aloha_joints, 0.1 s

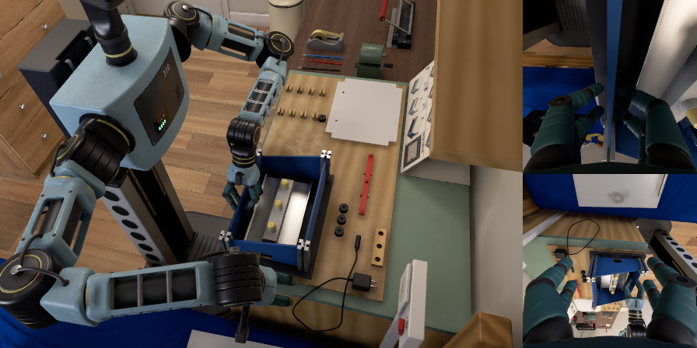R joints 124 76 -120 99 -64 87 15, 441 -348 1047, -3 32 -95, -100 -9 0, 100, tips 18 -58 131, 19 58 131, -19 58 131, -19 -58 131. L joints 60 26 -93 120 -121 69 95, 291 -56 853, -3 -36 -93, 100 0 -3, 17, tips 18 16 131, 19 -17 131, -19 -16 131, -19 16 131. Torso joints 715. Base. Camera 588 -615 1793, -23 56 -79, 96 27 -9
[1.055, 0.449, -1.615, 2.087, -2.106, 1.203, 1.657, 0.15, 0.018, 0.016, 0.131, 0.019, -0.017, 0.131, -0.019, -0.016, 0.131, -0.019, 0.016, 0.131, 2.161, 1.334, -2.086, 1.723, -1.117, 1.525, 0.265, 0.89, 0.018, -0.058, 0.131, 0.019, 0.058, 0.131, -0.019, 0.058, 0.131, -0.019, -0.058, 0.131, 0.715, 0.000, 0.000, 0.000]

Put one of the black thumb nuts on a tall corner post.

[1.089, 0.458, -1.576, 2.129, -2.057, 1.245, 1.672, 0.30, 0.018, 0.028, 0.131, 0.019, -0.028, 0.131, -0.019, -0.028, 0.131, -0.019, 0.028, 0.131, 2.182, 1.309, -2.063, 1.716, -1.096, 1.555, 0.295, 0.75, 0.018, -0.049, 0.131, 0.019, 0.048, 0.131, -0.019, 0.049, 0.131, -0.019, -0.049, 0.131, 0.715, 0.000, 0.000, 0.000]
